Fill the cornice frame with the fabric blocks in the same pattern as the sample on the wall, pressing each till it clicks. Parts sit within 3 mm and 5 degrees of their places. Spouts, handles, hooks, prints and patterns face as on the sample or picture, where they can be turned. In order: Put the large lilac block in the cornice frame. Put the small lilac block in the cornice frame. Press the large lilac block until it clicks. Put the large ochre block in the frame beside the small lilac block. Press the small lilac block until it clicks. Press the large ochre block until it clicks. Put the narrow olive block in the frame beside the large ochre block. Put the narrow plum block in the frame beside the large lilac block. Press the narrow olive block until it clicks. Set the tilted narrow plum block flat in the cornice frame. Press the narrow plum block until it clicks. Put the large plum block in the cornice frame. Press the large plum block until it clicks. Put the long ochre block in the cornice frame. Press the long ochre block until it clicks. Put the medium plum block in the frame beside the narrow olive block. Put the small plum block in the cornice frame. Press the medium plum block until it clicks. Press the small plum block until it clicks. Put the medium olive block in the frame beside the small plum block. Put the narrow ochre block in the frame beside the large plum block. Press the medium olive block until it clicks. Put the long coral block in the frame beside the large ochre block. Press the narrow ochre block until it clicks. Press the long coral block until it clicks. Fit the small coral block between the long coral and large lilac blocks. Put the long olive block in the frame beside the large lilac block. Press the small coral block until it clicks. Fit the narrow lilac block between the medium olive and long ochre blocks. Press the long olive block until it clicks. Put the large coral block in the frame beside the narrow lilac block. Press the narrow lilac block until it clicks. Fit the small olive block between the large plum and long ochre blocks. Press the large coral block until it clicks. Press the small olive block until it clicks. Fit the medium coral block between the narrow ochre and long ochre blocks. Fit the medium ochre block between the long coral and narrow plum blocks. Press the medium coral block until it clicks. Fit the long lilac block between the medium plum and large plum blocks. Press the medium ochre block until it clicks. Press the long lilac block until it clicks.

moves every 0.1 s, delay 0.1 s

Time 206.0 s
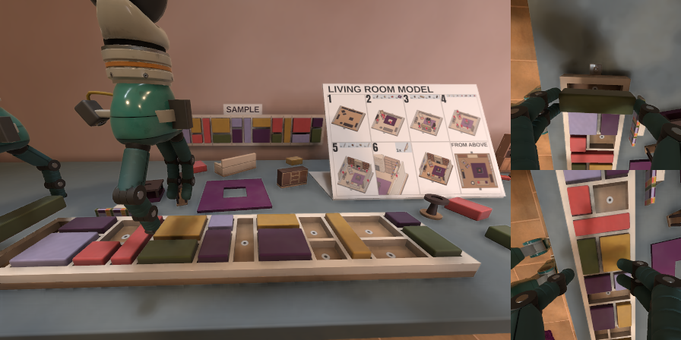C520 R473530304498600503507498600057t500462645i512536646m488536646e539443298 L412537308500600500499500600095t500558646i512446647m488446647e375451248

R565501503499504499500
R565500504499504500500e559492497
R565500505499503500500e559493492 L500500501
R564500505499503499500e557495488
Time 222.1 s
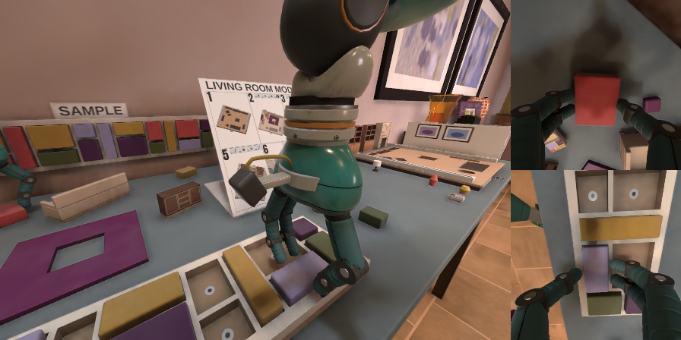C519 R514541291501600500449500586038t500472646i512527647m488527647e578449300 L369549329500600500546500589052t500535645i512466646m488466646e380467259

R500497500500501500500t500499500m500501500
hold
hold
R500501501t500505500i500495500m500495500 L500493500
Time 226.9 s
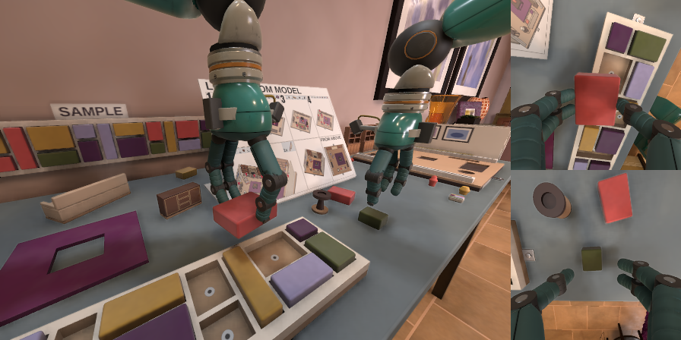C519 R561538328500600500582500557057t500462645i512537646m488537646e610446283 L498531304503600495566494425052t500535645i512466647m488466646e426458286

L517516497500511499500
L507511499500506499500
L502504499
hold
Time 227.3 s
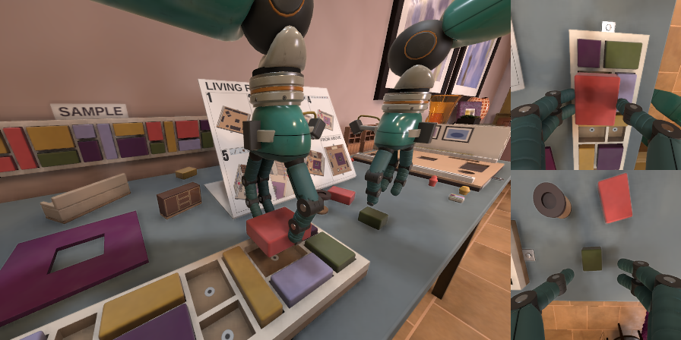C519 R561538328500600500582500557057t500462645i512537646m488537646e610446283 L507537303504600495551494414052t500535645i512466647m488466646e434462287

hold
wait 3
L500501499
hold
hold
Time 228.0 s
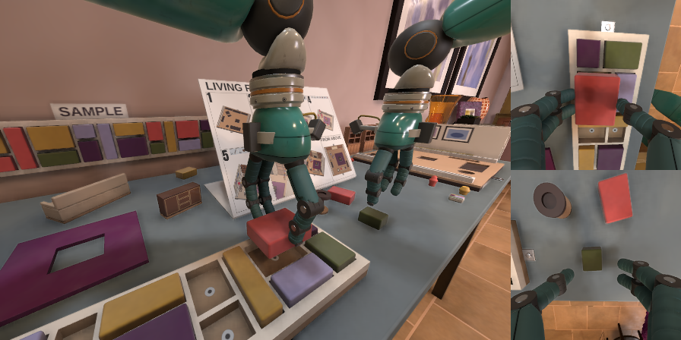C519 R561538328500600500582500557057t500462645i512537646m488537646e610446283 L507537302504600495552494415052t500535645i512466647m488466646e434462287

hold
R496513500t500505500i500495500m500495500 L498504501501500500500
R494524499 L497508501
R495526499t500505500m500495500 L497512501
R498520499t500505500i500495500m500495500 L499513500
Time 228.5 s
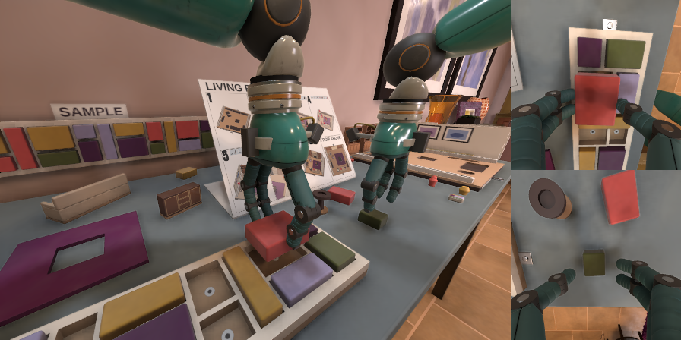C519 R560541328500600500582500557054t500464645i512535646m488535646e608448285 L506538303504600496552494415052t500535645i512466647m488466646e433463287

R500512499t500505500i500495500m500495500 L500514499
R500505500t500505500m500495500 L500512500
Rt500505500i500495500m500495500 L500507500
Rt500505500i500496500m500495500
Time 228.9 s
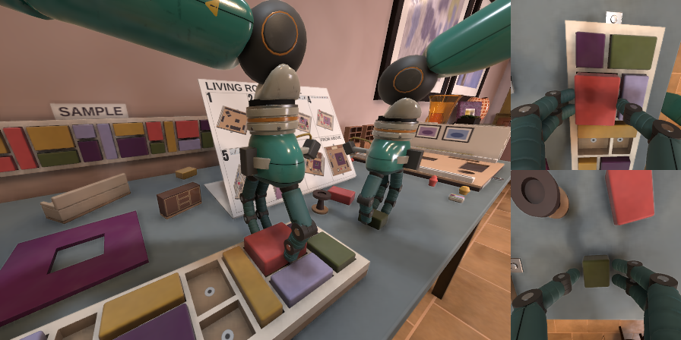C519 R559548328500600500582500557041t500471645i512529646m488528646e607451286 L506544303504600496552494414052t500535645i512466647m488466646e434466287

Rt500505500i500496500m500495500
Rt500505500i500496500m500495500
Rt500499500i500499500m500501500 Lt500488498i500510499m500509499
Rt500505498i500497499m500496499 L500501500t500496500i500503500m500503500
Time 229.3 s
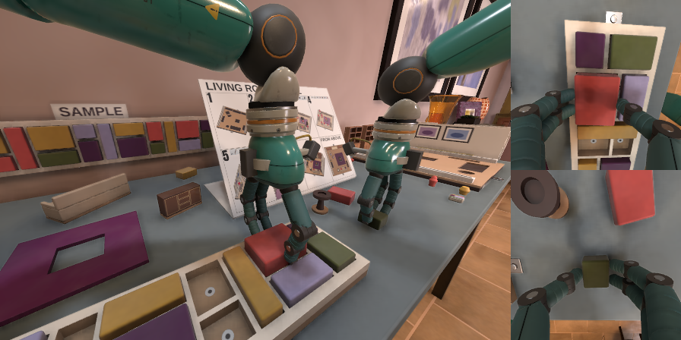C519 R559549328500600500582500557033t500475646i512525647m488524647e607451287 L506544303504600495551494414052t500535645i512466647m488466646e434466287

Rt500511496i500492498m500492497 Lt500501500i500499500m500499500
Rt500516495i500489497m500488497 L500499500t500502500i500498500m500498500
L500498500501500501500t500503500i500497500m500497500
Ri500489497m500488497 L501494500503500502500t500504500i500497500m500497500
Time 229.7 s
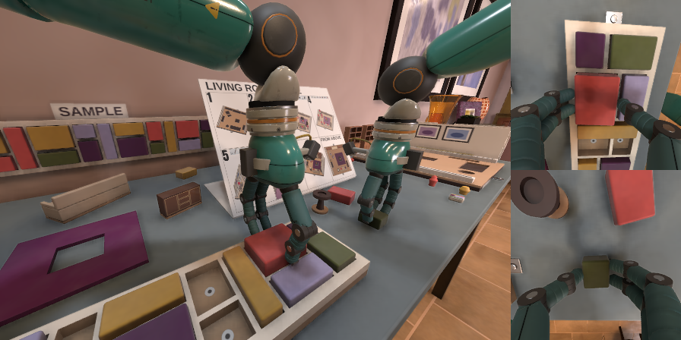C519 R559549328500600500582500557031t500476645i512524646m488524646e607451286 L506544303504600495552494415056t500537646i512464647m488464647e434466287

L502492499505500503500t500503500
L502494499504500503500i500498500m500498500
hold
hold
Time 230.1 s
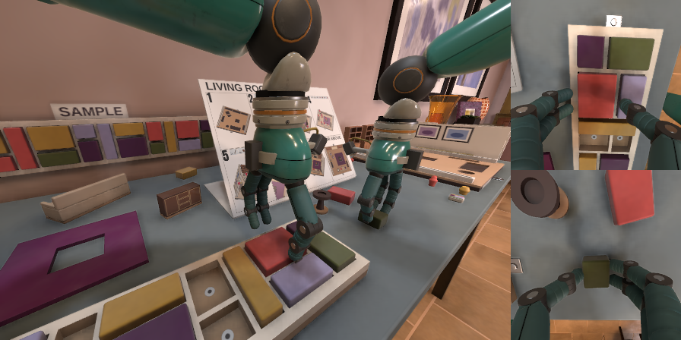C519 R559548328500600500582500557030t500476645i512524646m488524646e607451287 L506542303500600501552500414062t500540646i512461647m488461647e436463288

hold
Lt500491500i500509500m500509500
L500501500t500488500i500512500m500512500
Lt500488500i500512500m500512500
L500502500t500495500i500504500m500503500
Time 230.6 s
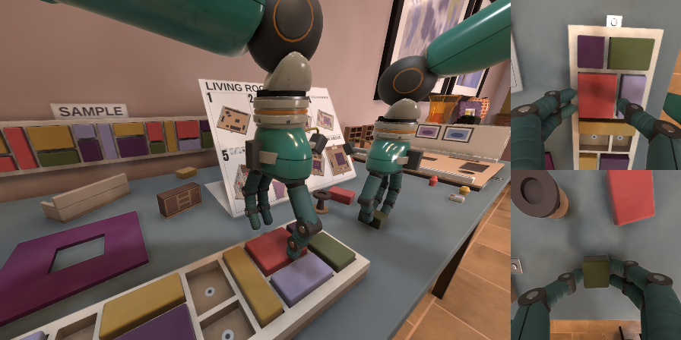C519 R559549328500600500582500557030t500476645i512524646m488524646e607451286 L506542303500600501552500414050t500534646i512467647m488467647e436463288

L500502500t500495499i500505499m500504499
L500503500t500496500i500504500m500504500
L500506500t500495500i500505500m500505500
L500510500t500499500i500501500m500501500
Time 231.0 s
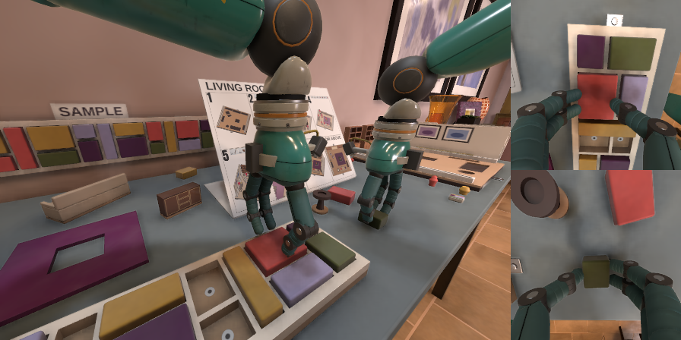C519 R559549328500600500582500557030t500476645i512524646m488524646e607451286 L506543303500600500552500414035t500526645i512474647m488474646e436464288

L500511500t500494498i500505498m500504499e502503501
L499514500t500488497i500509498m500508498
R501501501 L499514500t500485495i500512497m500512497
hold
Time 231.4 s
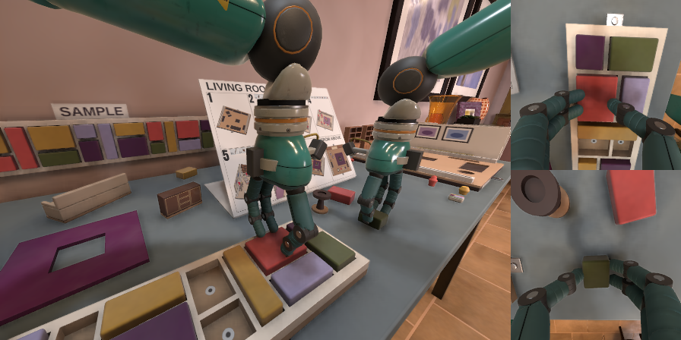C519 R559548328500600500582500557030t500476645i512524646m488524646e607451287 L507544303501600501552500414027t500522644i512479645m488476645e437464288

Lt500493498m500508499
Lt500501502i500500502m500503502
L501507496t500505503i500498503m500500503
L499492498499497500500t500513505i500490504m500492504
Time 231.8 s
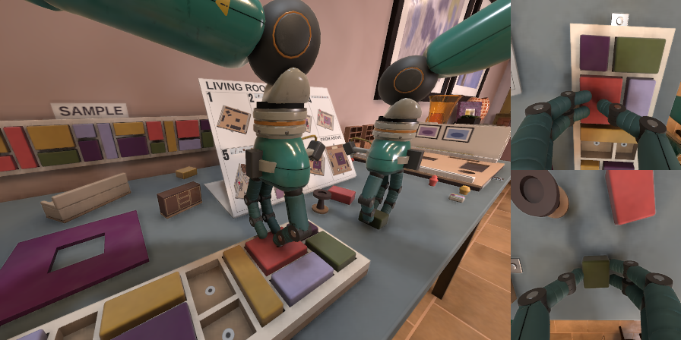C519 R559548328500600500582500557030t500476645i512524646m488524646e607451287 L506544304500600502552502415007t500510640i512486643m488485642e437464288

R500497501 L496477501500493500500t500527505i500477504m500478504
R500483500 L492471506501483499500t500533503i500470502m500471502
R497469498500497500500e504483492 L487477505500474499500t500526500i500475500m500475500
R488463492500489500500e501480493 L481485505499468499500t500515499
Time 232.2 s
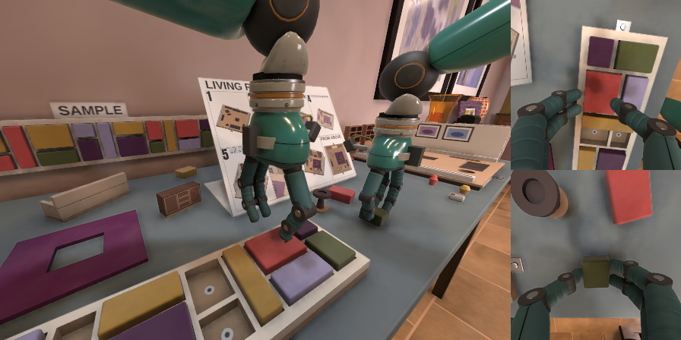C520 R559545328500600500582500557030t500476645i512524646m488523646e608450286 L504536305500600502562502422049t500533646i512468648m488468647e434459287

R478465484500481500500 L477489507500464499500
R466474475499475500500 L474492509500463499500
R457483468499472500500 L473494508499463499500m500499500
R451492464499471500500e477492514 L473497508499463499500e480493493
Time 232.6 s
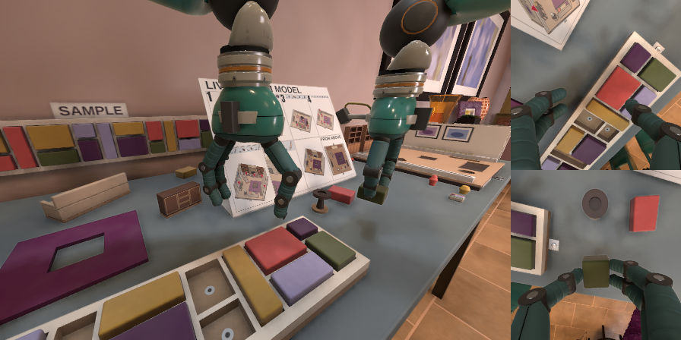C519 R550531321500600500565500576030t500476645i512524646m488523646e607443284 L495531308500600502593501462078t500548645i512453647m488453646e425455286

R450498463500471500500e470492517 L473499509499463500500
R450500463500471500500 L473499509500463500500
R452502463499471500500 L473501508500462499500
R451499464499471501500 L474499509500462499500
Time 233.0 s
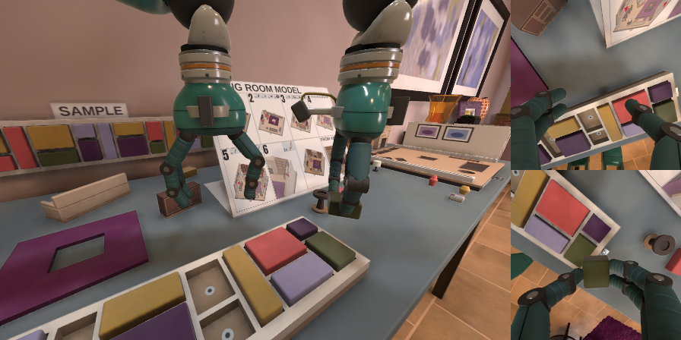C519 R529529306501600501526499596030t500476645i512524646m488523646e595440291 L483530311500600501599500517078t500548645i512453647m488453646e417453283

R451500463499472501500 L473500508499463499500
R451500463500472500500e448498514 L473500508499463499500e485495492
R453501464500472500500e446498510 L473500508500463500500
R459505469500475501500e452504507 L473499509500463500500
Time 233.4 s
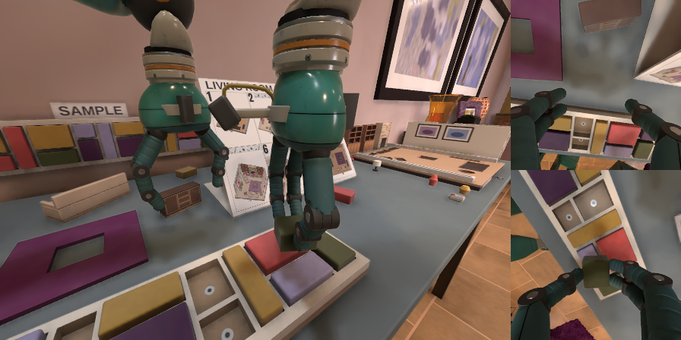C519 R508529290500600500484500599030t500476645i512524646m488523646e575440298 L472530315500600501574499567078t500548645i512453647m488453646e409452279

R467510475499479501500e460508505 L474500509499463499500
R478515483499484500500 L474501508499463499500
R487516491500488500500 L473500509500463500500
R494512496500493501500 L473500508500463500500
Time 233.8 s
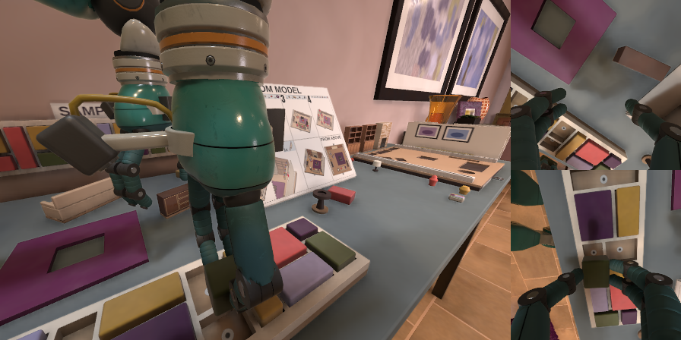C519 R494532279500600500455500589030t500476645i512524646m488523646e557442301 L462530318500600501534499594078t500548645i512453647m488453646e402450276

L474500508500463500500
L474500508500463500500
R501500500 L473500508499463499500
L473500508499463499500
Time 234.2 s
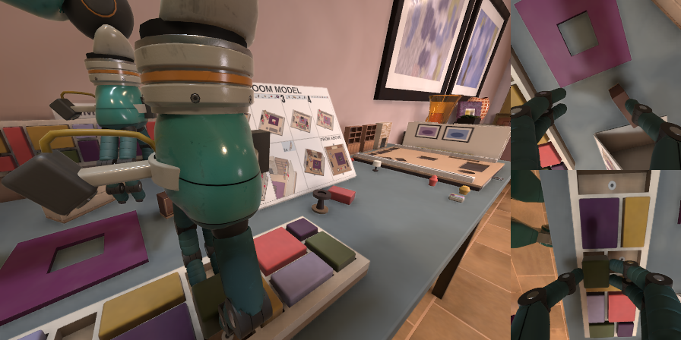C519 R492536278499600500447500585030t500476645i512524646m488523646e555445301 L449530322500600501472499596078t500548645i512453647m488453646e397450272

L474500508500465500500e493497494
L478500507500469500500e495496495
L482499506500475500500
L490500504500486500500
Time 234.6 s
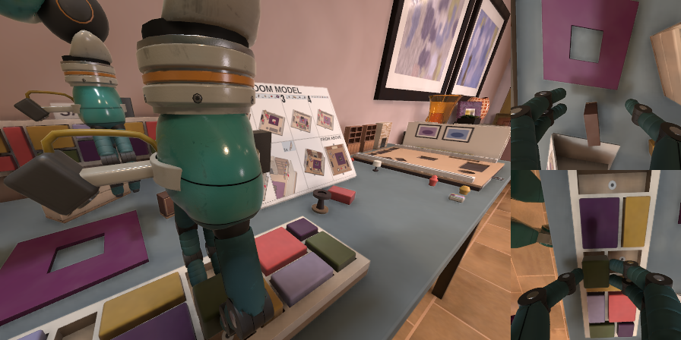C519 R492536278499600500448500585030t500476645i512524646m488523646e555445301 L438530325500600500428500570078t500548645i512453647m488453646e393449269

hold
hold
hold
hold
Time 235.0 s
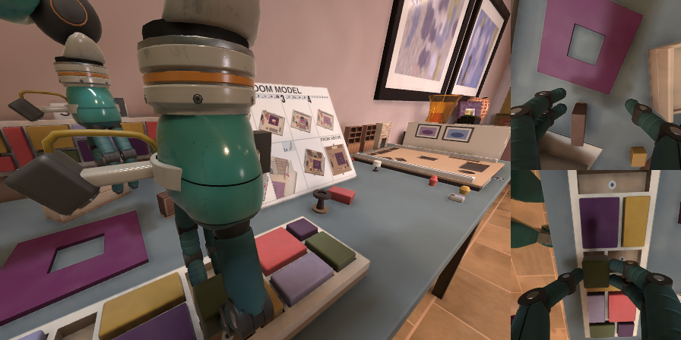C519 R492536278499600500448500585030t500476645i512524646m488523646e555445301 L435530326500600500420500560078t500548645i512453647m488453646e393449269

hold
L501500499
hold
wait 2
R501505499
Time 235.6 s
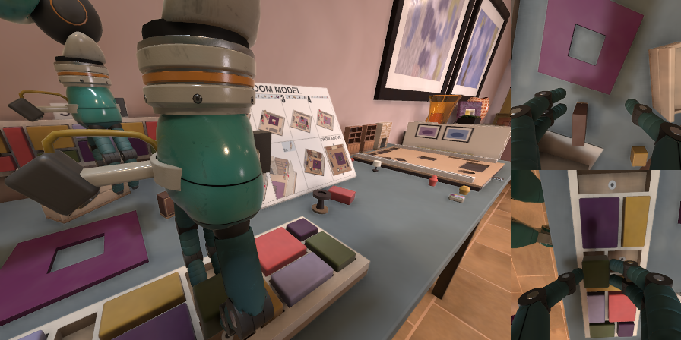C519 R492536278499600500448500585030t500476645i512524646m488523646e555445301 L436530326500600501420500560078t500548645i512453647m488453646e393449269

R502509498499501499500
R502513498
R500514500
R500514500
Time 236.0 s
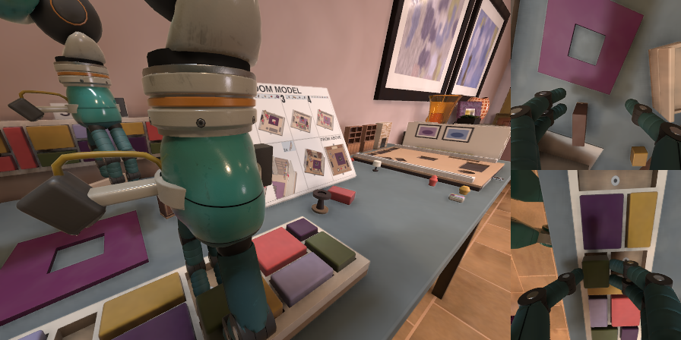C519 R493539277500600499448501586030t500476645i512524646m488523646e554447302 L435530326500600501420500560078t500548645i512453647m488453646e393449269

R501512500
hold
R500503499
hold
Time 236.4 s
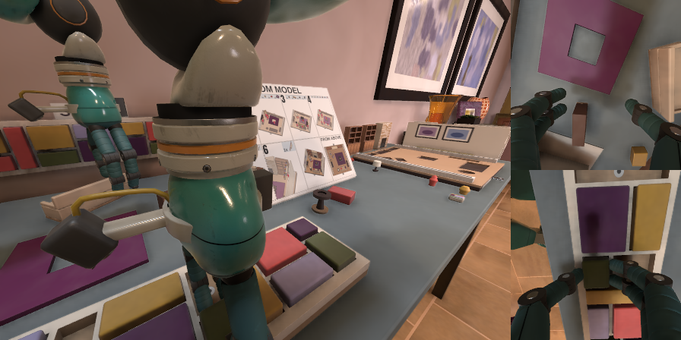C519 R493544278500600499448501586030t500476645i512524646m488524646e553450303 L435530326500600501420500560078t500548645i512453647m488453646e393449269

hold
Rt500510497i500491498m500491497
R500501500t500503499i500497499m500497499
R500500500t500499500i500501500m500501500
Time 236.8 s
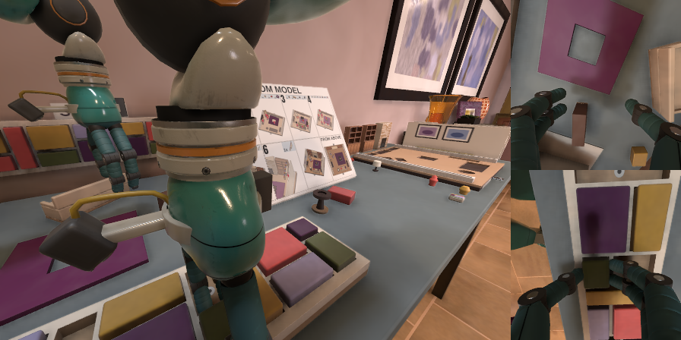C519 R493544277500600499448501586030t500476645i512524646m488524646e553450303 L435530326500600501420500560078t500548645i512453647m488453646e393449269

R500498500t500498500i500502500m500502500
R500492501t500497500i500503500m500503500
R501487501501500500500
R501490501t500498500m500502500
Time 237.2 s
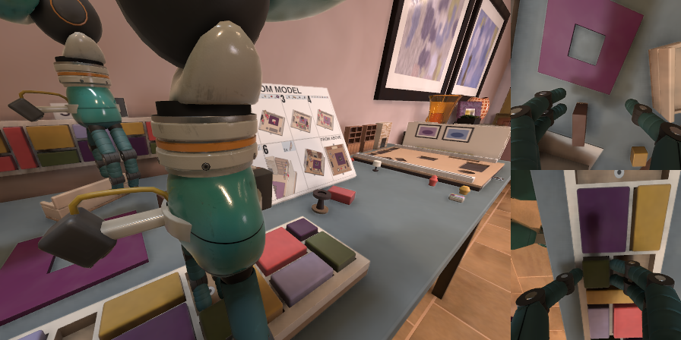C519 R493543277500600499448501586035t500474645i512526646m488526646e553450302 L435530326500600500420500560078t500548645i512453647m488453646e393449269

R500496500t500498500
hold
hold
R500501501t500504500i500496500m500496500
Rt500511500i500488500m500488500
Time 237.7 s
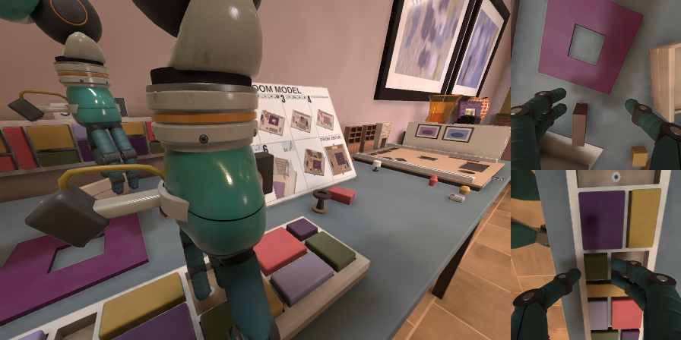C519 R493540278500600500448500586040t500471645i512528646m488528646e554448302 L435530326500600501420500560078t500548645i512453647m488453646e393449269

R500502500t500511500
R500502500t500502500i500499500m500499500
R500502500t500505499i500496499m500496499
R500502500t500503500i500496500m500497500
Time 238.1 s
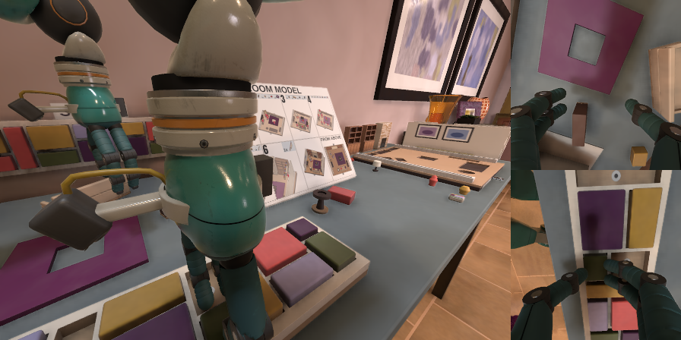C519 R493541278500600500448500586021t500481645i512518647m488518647e554448302 L435530326500600501420500560078t500548645i512453647m488453646e393449269

R500506500t500503499i500497499m500497499
R501510500t500507497i500493498m500493498
R501511499t500500501i500499500m500499500
R501513499t500504499i500498500m500498500e495506501
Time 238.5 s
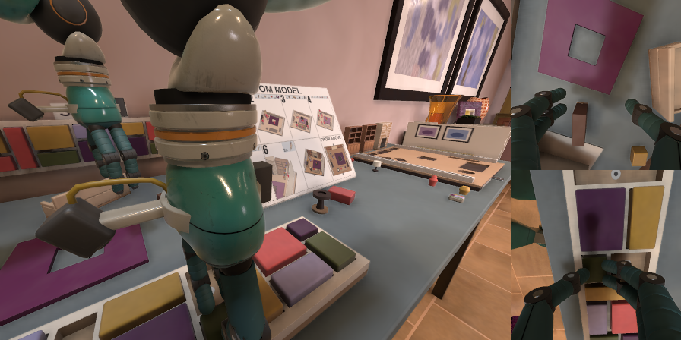C519 R493543278500600500448500586015t500483644i512515645m488515645e554449302 L435530326500600501420500560078t500548645i512453647m488453646e393449269

hold
R501513499t500504499
hold
hold
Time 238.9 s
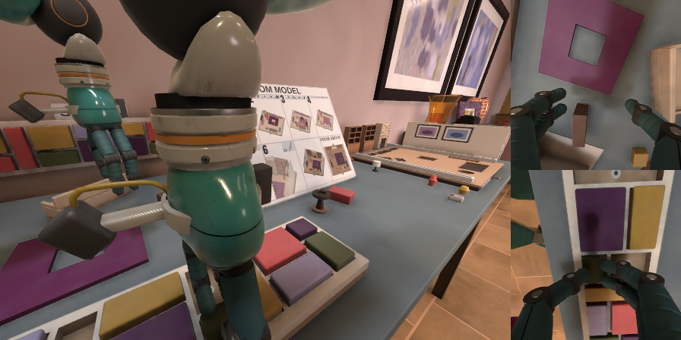C519 R492543278500600501448499586014t500483644i512514644m488514644e553449303 L435530326500600500420500560078t500548645i512453647m488453646e393450269

R503491501
R508472505500499499500t500496501i500507502m500508502
R521464516501496500500t500478503i500523503m500523503
R537472523500494500500t500467502i500530502m500530502
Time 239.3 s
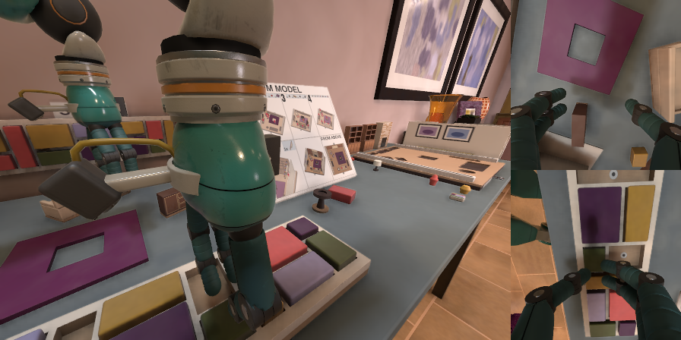C520 R495535280501600501447499585017t500483644i512517646m488517646e556445302 L436529326500600501420500560078t500548645i512453647m488453646e393449269

R546484528499494500500t500472500i500528500m500527500e558489490
R550493531500494500500i500517499e557494486
R550497531500493499500
R551499530500493499500
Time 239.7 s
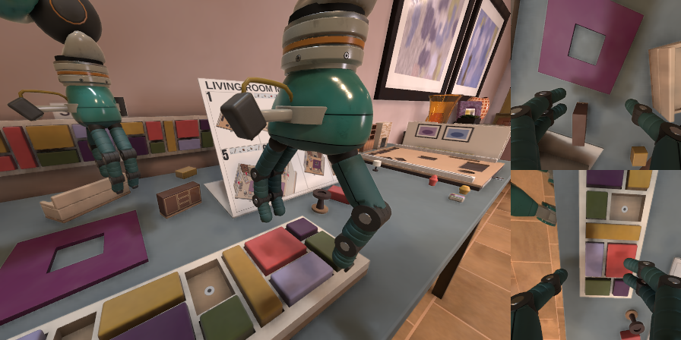C520 R515529292500600501440499580077t500452645i512546647m488546647e580440297 L435530326500600501420500560078t500548645i512453647m488453646e393449268

R550500530500494499500m500501500
R549499530500494499500
R543499527500494499500
R536500523500495499500
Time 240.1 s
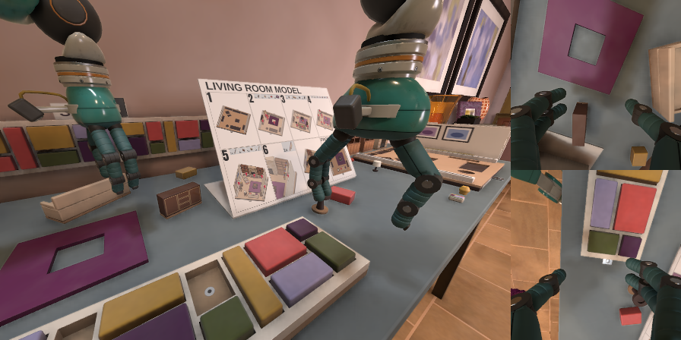C519 R537529304500600500432500574080t500451645i512548647m488548647e601442288 L435530326500600501420500560078t500548645i512453647m488453646e393449268

R528500518500496500500e517501487
R521500513500497500500e512499490
R512500507e505499495
hold
